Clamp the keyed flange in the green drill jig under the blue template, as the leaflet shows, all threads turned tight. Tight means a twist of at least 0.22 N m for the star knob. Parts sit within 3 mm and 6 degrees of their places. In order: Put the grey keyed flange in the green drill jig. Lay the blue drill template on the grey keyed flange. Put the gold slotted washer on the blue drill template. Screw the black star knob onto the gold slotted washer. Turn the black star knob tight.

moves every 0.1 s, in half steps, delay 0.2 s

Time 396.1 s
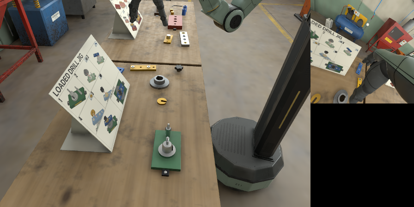C541 R493578468500600500405500531115t519487648i527625649m505626650r484626645e578582487

hold
R500506500
R500520500e500518500
R500536500e500536500
R500542500e500544500
R500536500e498540499
R500524500e498528499
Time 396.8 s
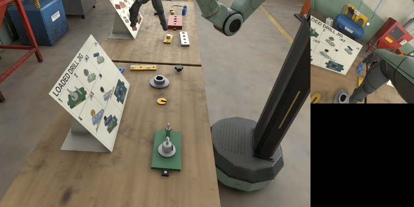C541 R493585468500600500405500531115t519487648i527625649m505626650r484626645e579589487

hold
hold
hold
hold
hold
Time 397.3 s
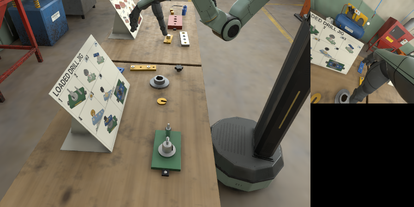C541 R493588468500600500405500531115t519487648i527625649m505626650r484626645e578592487

hold
Ri501500500r500494501
Ri502500500m501500500r500468498
Ri503500500m502500500r501430472
Rm503500500r503433442
Rr507464443
Rr502493465
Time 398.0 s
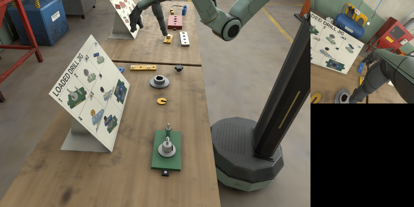C541 R493588468500600500405500531115t519487648i530625649m507626650r480568630e578592487

Rr499499488
Rr500499495
R502508501500494500500t500503501i500495501m500497500
R505530503500482500500t500506501i500491501m500494500
R509550508500468500500t500509501i500489500m500491500
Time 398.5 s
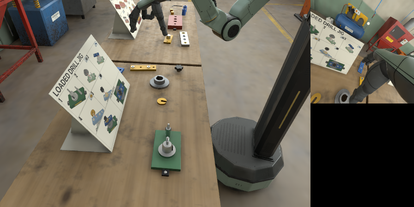C541 R493588468500600500405500530115t519487647i530625649m508626650r487548581e579593487

R512564511500456500500t500510500i500490500m500490500
R513568514498448499500t500510500i500496500m500489500
R514568512498442499500t500504500i500496500m500495500
R514566512497440501500t500504500i500496500m500495500
R514564512497440501500t500506500i500498500m500498500r500500499
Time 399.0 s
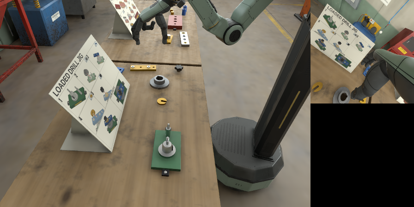C541 R496603470500600501400500492091t520501649i530611650m508611650r487548580e587604498

R514560512497440501500t500501500m500499500r499500500
R514558512498440499500t500501500i501500500m500499500r499500500
R515558513498440499500i500499500r500500501
R514556512498440499500i500499500r501500500
R514556512500440500500m500499500
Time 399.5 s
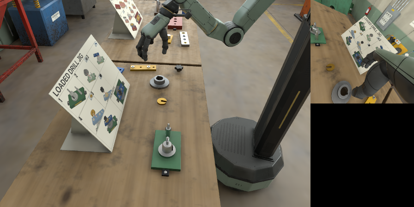C541 R500620473500600500421500439085t520504649i531608650m508609650r486548580e592609508

R514556512500440500500
R514554512498442499500
R512552511498448499500
R510548510498454499500
R509538508500464500500
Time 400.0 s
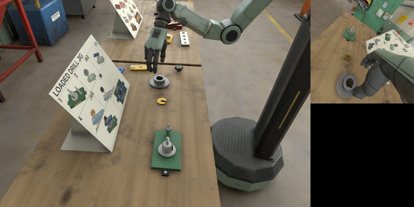C541 R503636476500600500466500406083t520505649i531607650m508608650r487548580e589607513

R507524504500476500500
R503512502
R499502502500498500500
hold
hold
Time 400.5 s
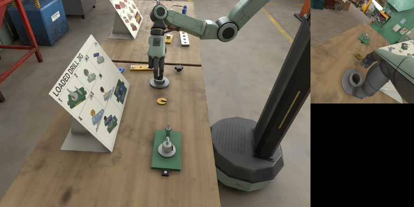C541 R505643478500600500489500401083t520505649i531607650m508607650r487548580e587605514

R501516498t500502500i500498500m500497500
R502532497500502500500t500505500i500496500m500495500
R501540498i500496500m500495500
R502540501t500505500i500496500m500495500
R502534501t500504500i500496500m500495500
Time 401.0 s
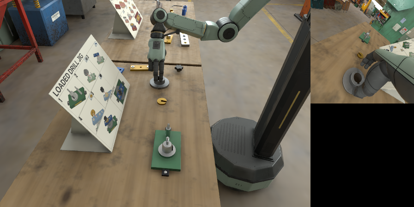C541 R505649477500600500489500401076t520509649i531604650m508603650r487548580e588606513

R500524500t500504500i500495500m500495500
R500512500t500504500i500495500m500495500
Rt500504500i500495500m500495500
R500500500t500504500i500495500m500495500
Rt500504500i500495500m500495500
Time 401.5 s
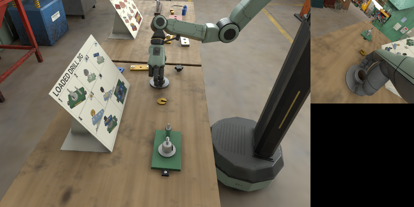C541 R505655477500600500489500401062t520515649i530597650m508595650r487548580e589607514

Rt500504500i500495500m500495500
Rt500504500i500495500m500495500
Rt500504500i500495500m500499500
Rt500499500i500495500
Rt500511498i500495499m500494498r500500499
Rt501523496i499490498m500488497r500500496
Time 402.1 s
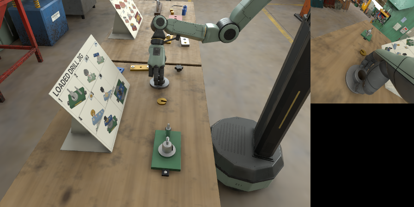C541 R505655477500600500489500401052t520519649i531589650m508590650r487548580e589607514

Rt502533492i498485496m499484495
Rt502531493r500500496
Rt502532492i498483496m500483495r500500497
Rm500483495r500500497
Rr500500497
Rr500501497
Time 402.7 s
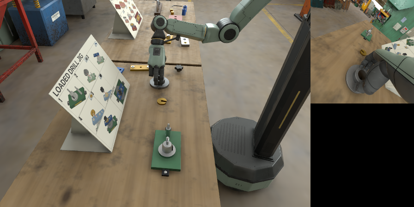C541 R505655477500600500488500401048t520521648i530588650m508588650r487548574e589607514

Rr500501497
hold
R500496500r499501497
R500480500
R497460501500504500500
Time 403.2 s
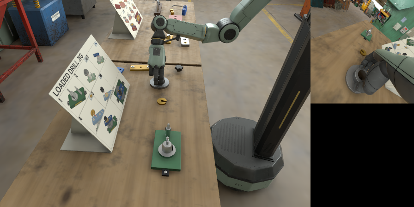C541 R505655477500600500488500401048t520521648i531588650m508588650r487549570e589607514

R492440502500518500500r500502499
R486428504500534500500
R483436506500546500500
R479448509500552500500
R477460508500556500500
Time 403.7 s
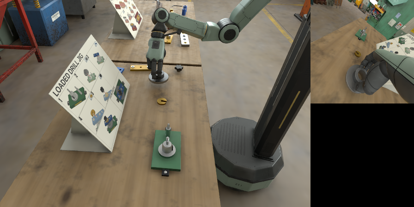C541 R503643478500600500471500404048t520521649i531588650m508588650r486552567e590608514

R478462506501556503500
R478466506501556503500
R480468507500556500500
R477470508500556500500
R477472508502556501500
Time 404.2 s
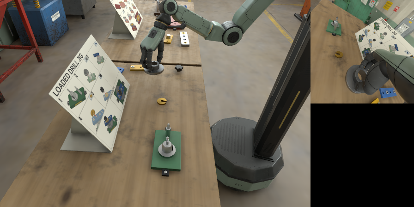C541 R497634480500600500426500433048t520521649i531588650m508588650r486552567e594610512

R480476507502552501500
R481478505502548501500
R485482505502538501500
R489486503501528503500
R496492502502514501500
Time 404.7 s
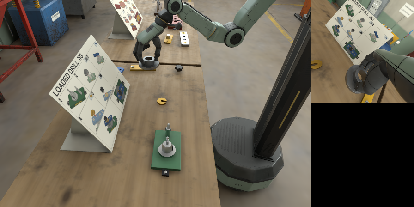C541 R491629482501600500403501476048t520521649i531588650m508588650r486552567e594610507

R500494500502504501500
hold
hold
hold
hold
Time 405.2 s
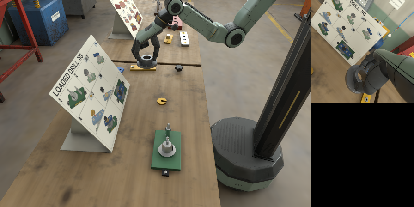C541 R490628482500600500401500485048t520521649i531588650m508588650r486552567e594610506

R502492501
R503492502
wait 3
B500500502
B500500507
B500500516
B500500525
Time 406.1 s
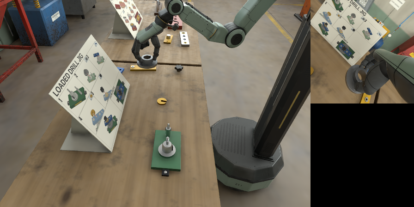C541 R490628482500600500401500485048t520521649i531588650m508588650r486552567e594610506

R502494497 B500500532
B500500539
R502492497 B500500545
B500500551
B500500556
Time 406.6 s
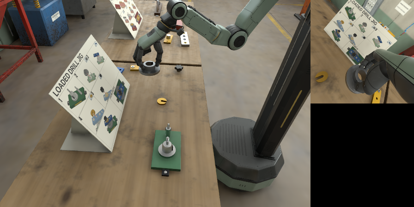C541 R494628461500600500404500474048t520521649i531588650m508588650r486552567e595610496

B500500560
B500500563
B500500565
B500500566
B500500566
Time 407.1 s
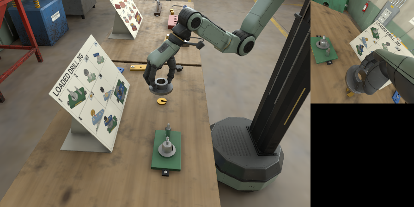C541 R510628424500600500412500453048t520521649i531588650m508588650r486552567e601610480

R502494501 B500500565
B500500563
B500500559
B500500555
B500500550
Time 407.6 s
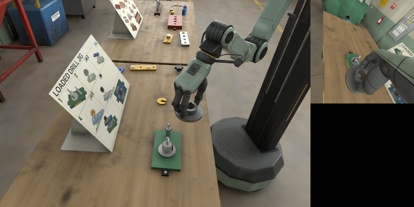C541 R536628388500600500426500433048t520521649i531588650m508588650r486552567e610610465

B500500544
B500500538
B500500531
R498492503 B500500523
B500500515
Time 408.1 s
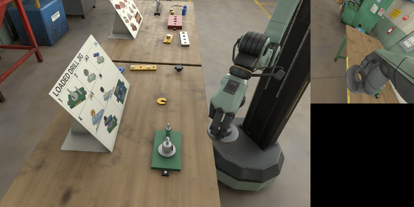C541 R559628367500600500439500421048t520521649i531588650m508588650r486552567e618610457

R498492503
B507500501
B520500499
B532500500
B539500500
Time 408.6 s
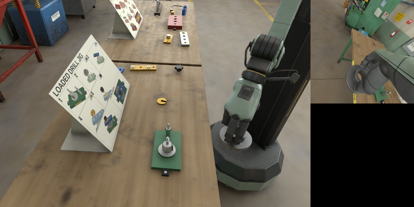C541 R563627363499600500442500419048t520521649i531588650m508588650r486552567e616610454

B538500500
B530500500
B515500500
hold
hold
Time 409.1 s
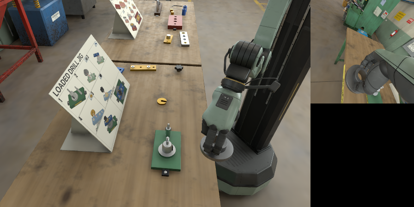C541 R546629354500600500442500419048t520521649i531588650m508588650r486552567e601610446

hold
hold
R496498500
hold
hold
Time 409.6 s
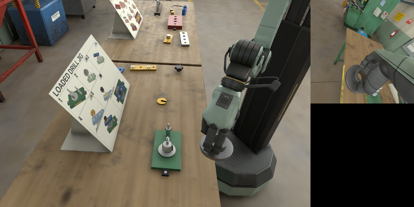C541 R546628354500600500442500419048t520521649i531588650m508588650r486552567e602610446

hold
hold
R492490502500508500500
R484486507500518500500
R477482512500530500500
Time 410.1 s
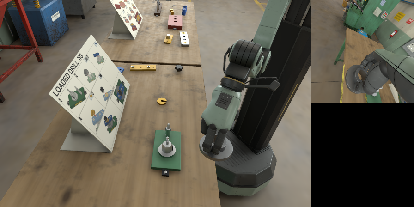C541 R546628354500600500441500419048t520521649i531588650m508588650r486552567e602610446

R471484515500542500500
R463486516500550500500
R456488516500552500500
R455490518501554503500
R455492518501556503500
